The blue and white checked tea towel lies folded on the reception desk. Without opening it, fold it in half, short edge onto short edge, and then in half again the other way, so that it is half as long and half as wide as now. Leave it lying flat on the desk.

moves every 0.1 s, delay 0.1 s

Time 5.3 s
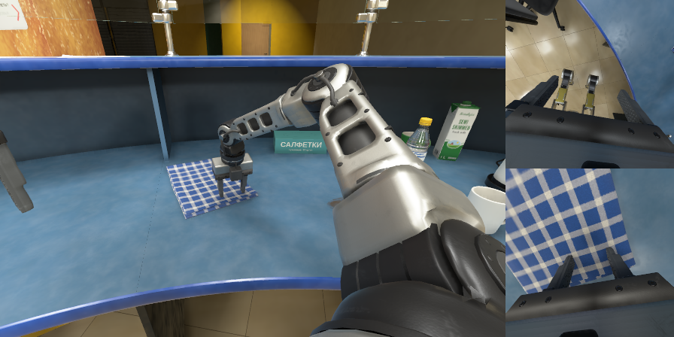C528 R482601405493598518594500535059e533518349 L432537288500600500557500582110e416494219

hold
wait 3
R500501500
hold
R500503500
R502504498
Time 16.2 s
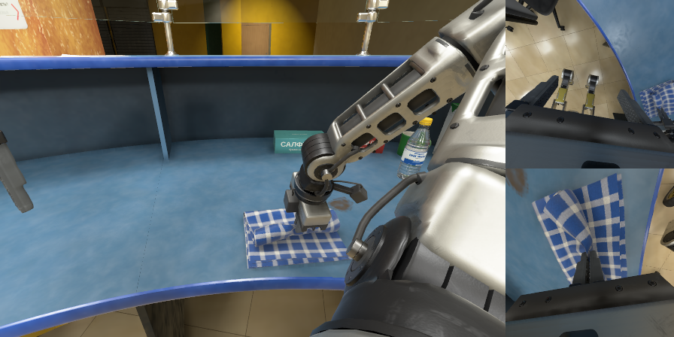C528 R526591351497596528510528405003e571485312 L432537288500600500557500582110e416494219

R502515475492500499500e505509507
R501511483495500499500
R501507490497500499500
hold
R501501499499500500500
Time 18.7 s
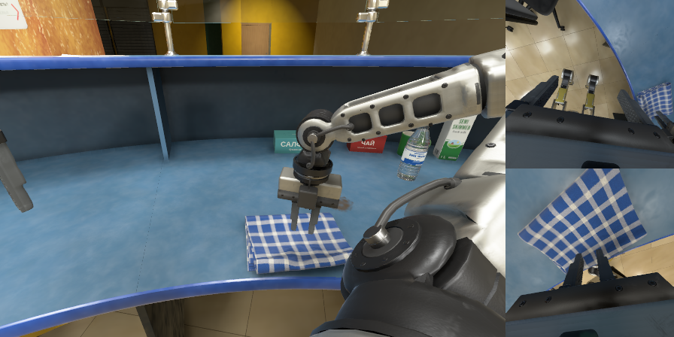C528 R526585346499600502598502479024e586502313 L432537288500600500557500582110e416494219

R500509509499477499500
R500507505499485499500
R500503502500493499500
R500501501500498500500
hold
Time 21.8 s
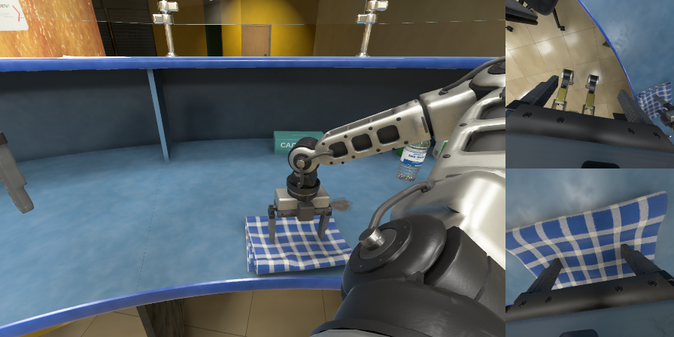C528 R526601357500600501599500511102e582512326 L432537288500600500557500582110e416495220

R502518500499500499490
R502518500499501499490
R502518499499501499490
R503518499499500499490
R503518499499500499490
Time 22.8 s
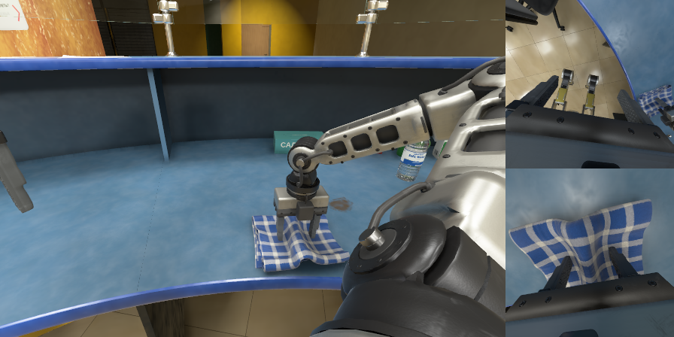C528 R526601357500600502599500511061e582512326 L432537288500600500557500582110e417495219

R502518498498500499490
R503518498498500499490
R503518498498500499490
R502518498499500499490
R502518497499500499490
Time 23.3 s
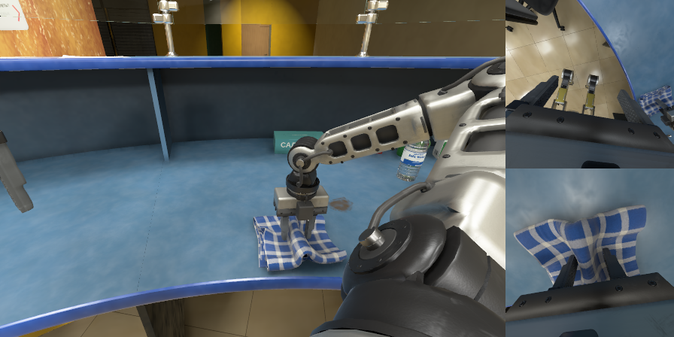C528 R526601358500600501599500510047e582512326 L432537288500600500557500582110e417494219

R502518497498499499490
R503518497498499499490
R503518497498500499490
R503518497498500499490
R503518497498500499490
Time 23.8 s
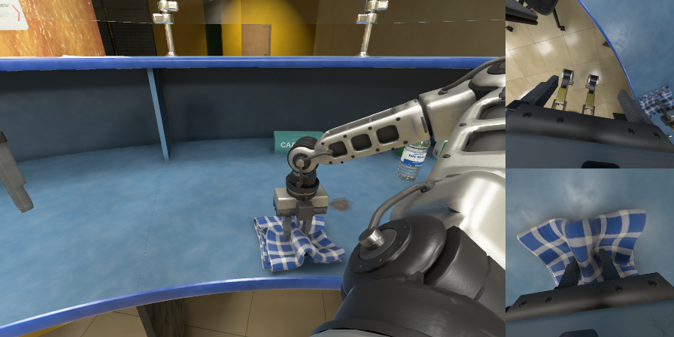C528 R526601357499600502599501511030e582512326 L432537288500600500557500582110e417495219

R503518497498500499490
R503518497498500499490
R502519497498500499490
R502519497498500499490
R502519497498500499490
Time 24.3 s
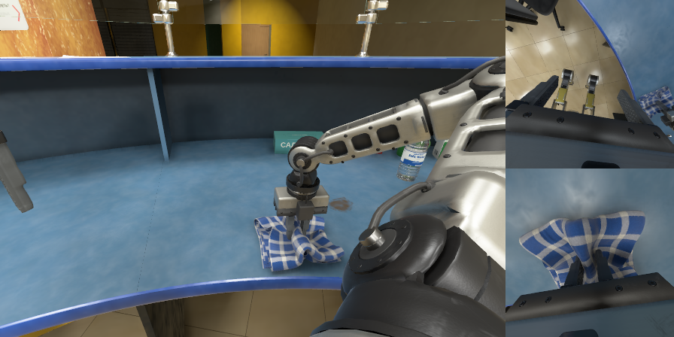C528 R526600358499600502599501511021e582512326 L432537288500600500557500582110e416494219

R502519497498500499490
R501519497498500499491
R501519497498500499491
R501519497499500500491
R501519497499500500492
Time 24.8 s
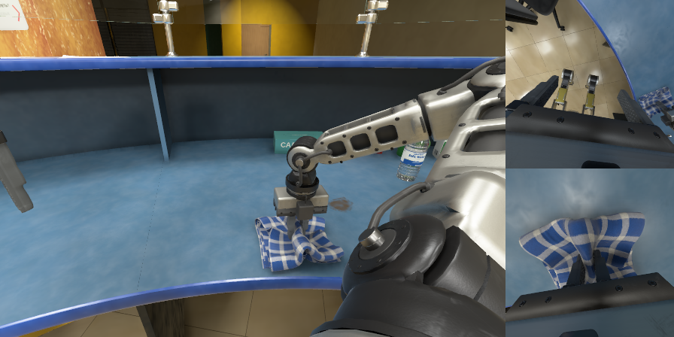C528 R526600358500600502599499511015e582513326 L432537288500600500557500582110e417495219

R502519497498500500493
R502518497497500500493
R502518497498501500493
hold
hold
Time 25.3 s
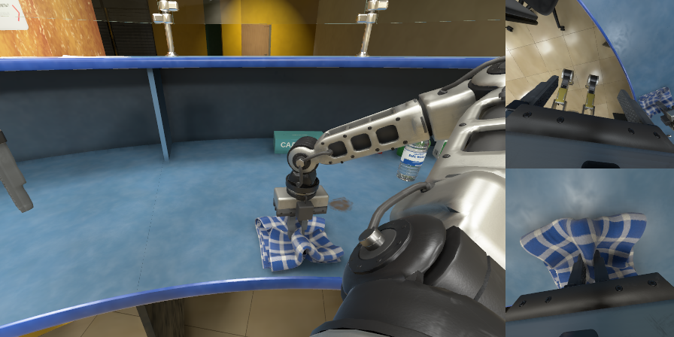C528 R526601358500600502599500511014e582512326 L432537288500600500557500582110e417494219

hold
R502515497
R502511497498500500500
R502504497498500501500
R502495497498500502500
R500483498498500503500
R496473500499500505500
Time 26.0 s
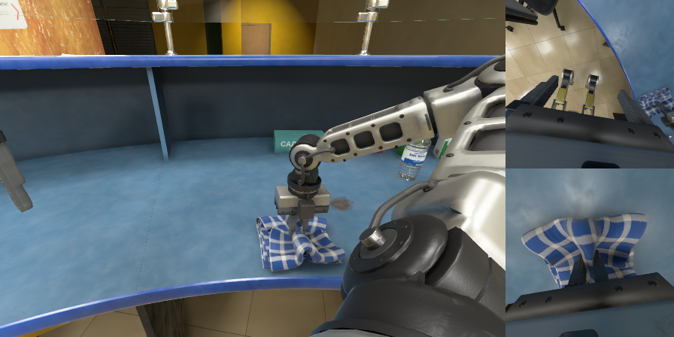C528 R526599356498600500599502511013e583511324 L432537288500600500557500582110e417494219

R489473502499500510500
R483477502499500516500
R477481503498500521500
R473482504497500525500
R470483504497500526500
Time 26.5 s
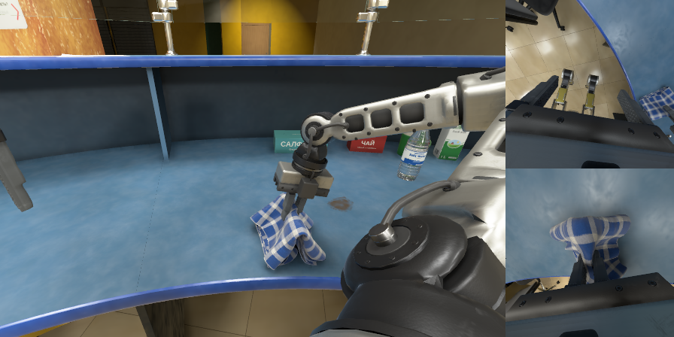C528 R519586357475597497596526511012e588510317 L432537288500600500557500582110e417494219

R471483504498500525500
R476486503498501521500
R483490502498501515500
R491495502499500508500
hold
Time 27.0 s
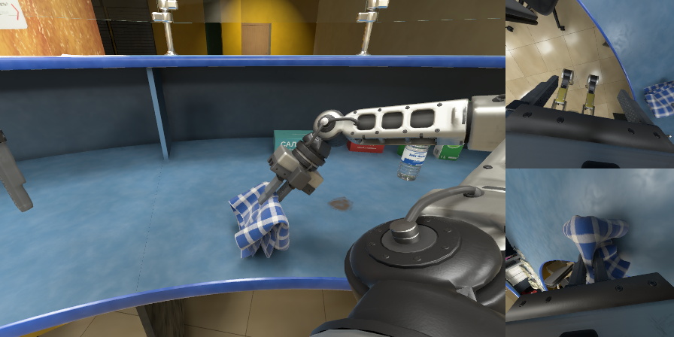C528 R505578359438578493578562508013e592519315 L432537288500600500557500582110e416494219

hold
R500500499
hold
hold
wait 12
R502501500500500504500
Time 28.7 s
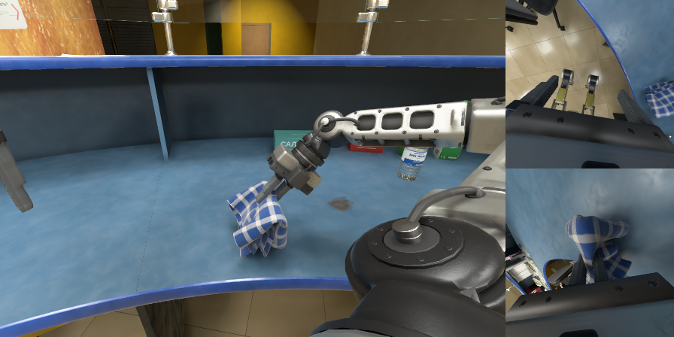C528 R505577359436577493576564508013e592519315 L432537288500600500557500582110e416494219

R504501500499500509500
R506501501499500514500
R507502501499500516500e512522487
R508503501499500516500e511529488
R508504501498500514500e510531488
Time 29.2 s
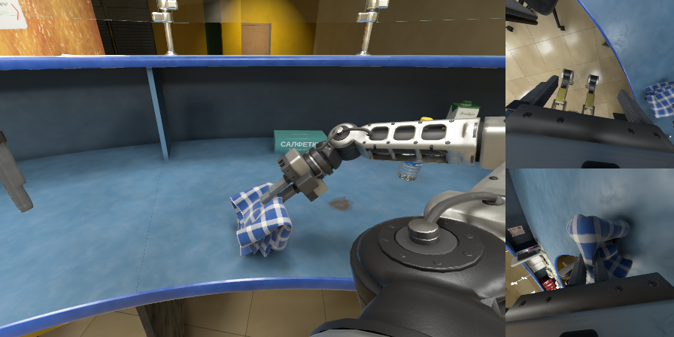C528 R507578359423563492563577507013e596526311 L432537288500600500557500582110e416494219

R510506501498500511500e507537488 Le500500501
R515512501499500507500e505541487
R519518502e503539486
R522521502e500533489
R524522502500500497500e500525489
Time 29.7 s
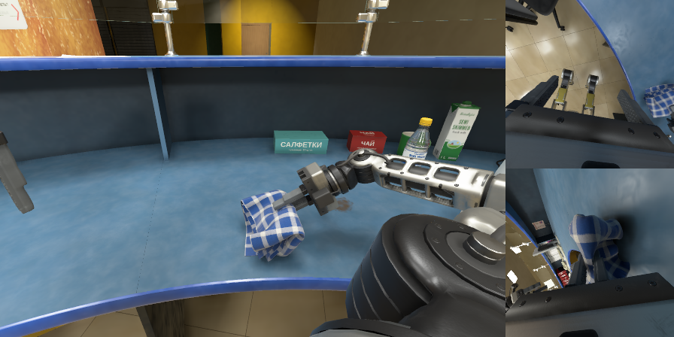C528 R514584360413549491548587505013e600546304 L432537288500600500557500582110e416495219

R527521502501500493500e500515492
R528519503501500490500e501506493
R526516503501500490500e501501496
R521513502501500491500e501498498
R515509501500500493500e501498498
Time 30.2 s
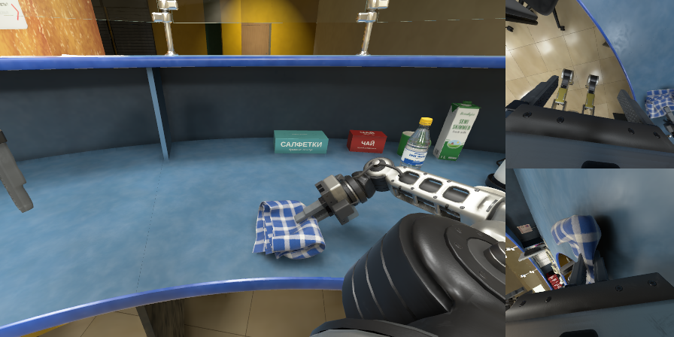C528 R529594361420559492559581507013e600554300 L432537288500600500557500582110e416494219

R509505501500500496500
R504503501
hold
hold
hold
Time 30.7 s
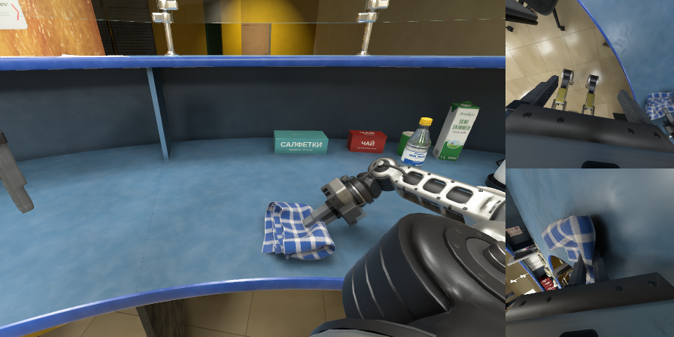C528 R533597362424564492564577507013e600553299 L432537288500600500557500582110e416495219

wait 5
R505498500500500499527
R511495501e500504497
R519491502500500499500e500507495
R526488503500501498500e500507494
R527484504499503496500e502498494
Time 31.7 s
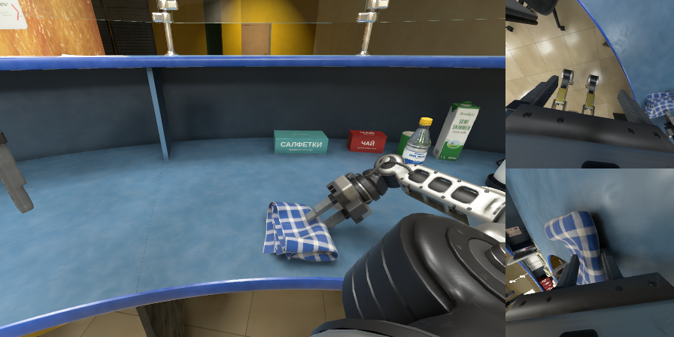C528 R538595362424565492565576507040e601555298 L432537288500600500557500582110e416495219

R523482504497507494500e504490494
R513482503493516491500
R503484503490525488500
R496484503489529486500
R493484502488529485500
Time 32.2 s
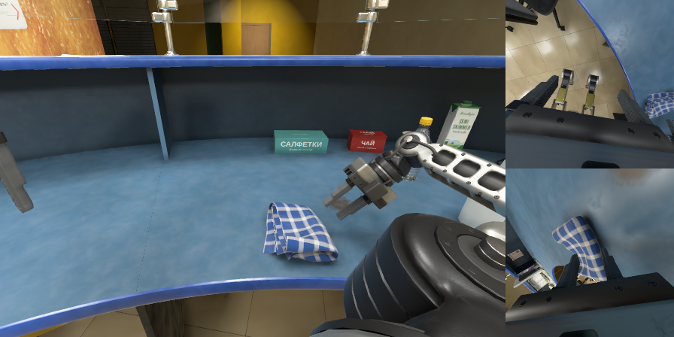C528 R547585364434575502574565483040e603548294 L432537288500600500557500582110e416495219

R490487501488529486500e501471505
R487491501489530486500e497472511
R486496500488530486500e494471518
R484500498488530487500e491473523
R482502497489530486500e487479530
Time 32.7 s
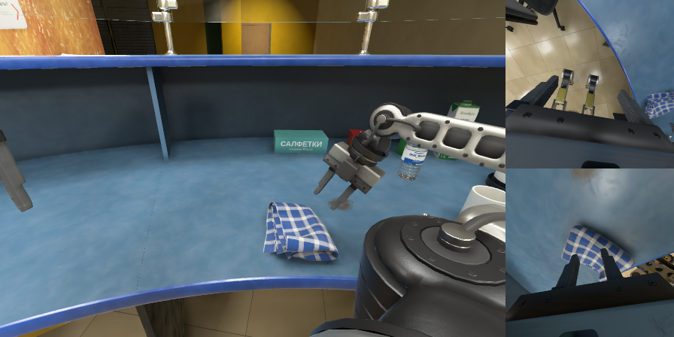C528 R542579365463592513564535432040e602531298 L432537288500600500557500582110e417494219

R480503496488530486500
R480503496489529487500
R481502496490527488500
R486501496492521491500
R491501498495513494500
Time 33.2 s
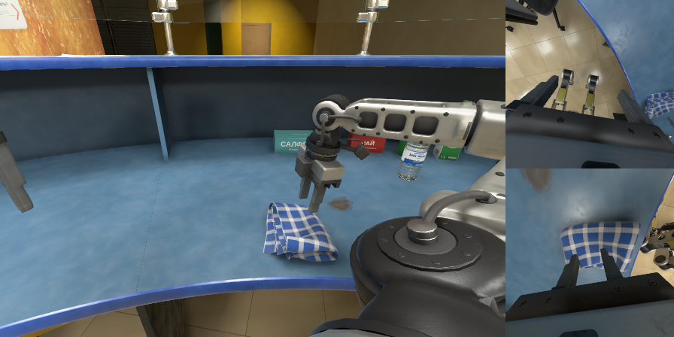C528 R530581362496600503519504402040e591524320 L432537288500600500557500582110e416494219

R496501499498506497500
hold
hold
R497501499500500500540
R493504498500500500540
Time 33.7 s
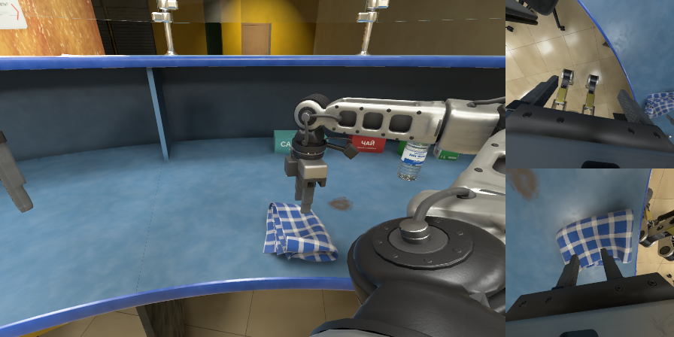C528 R529581362500600500511500401040e589525322 L432537288500600500557500582110e416494219

R487508497500500500540
R483511496500500500526
R485516495
R491521495
R497523493
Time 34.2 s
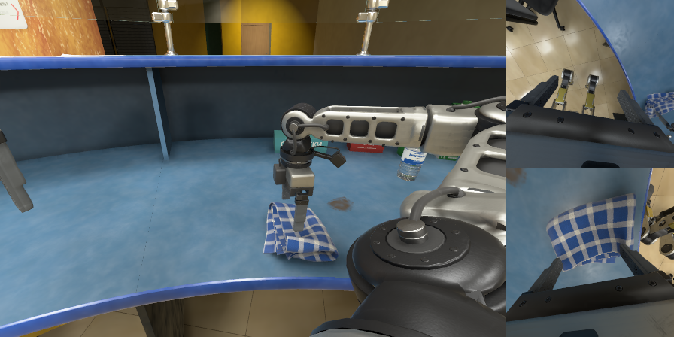C528 R522586360501600501511500401106e586526326 L432537288500600500557500582110e416494219

R500523490
R501520490
R501517491
R501513494
R501507497
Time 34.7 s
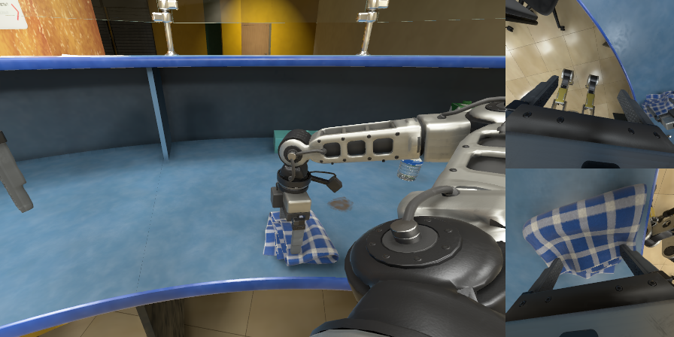C528 R521598355500600501511501401106e585526327 L432537288500600500557500582110e416494219

R501498498
R501487499e504501496
R500471500e505502495
R499458500e505500495
R500455500e502502498
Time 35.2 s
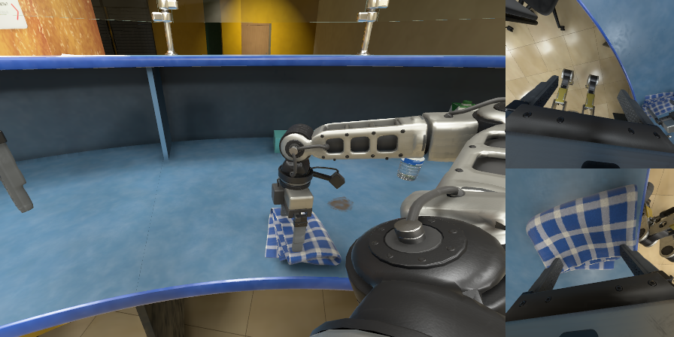C528 R521592354500600500511500401106e587526325 L432537288500600500557500582110e416495219

R500455500
R500456500
R500460500
R500470500
R500481501
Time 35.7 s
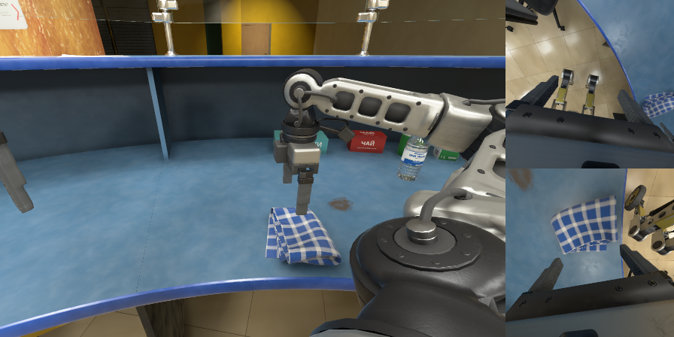C528 R522567354500600501511501401106e586527326 L432537288500600500557500582110e416495219

R500492500
R500498500
hold
hold
R500504499499495500504
